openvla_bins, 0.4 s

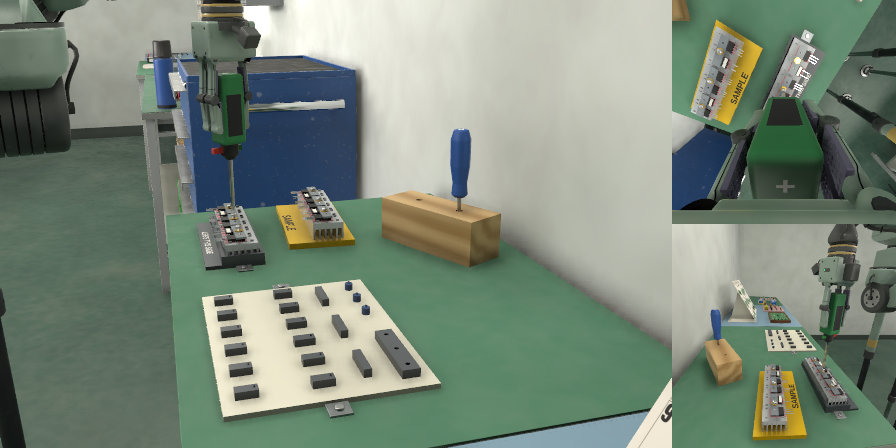R -170 -166 1069, 1 95 30, -77 20 -61, 42. Base. Camera 1130, -1 -95 -30

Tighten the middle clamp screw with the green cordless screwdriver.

128 132 129 128 128 128 71 128 128 128
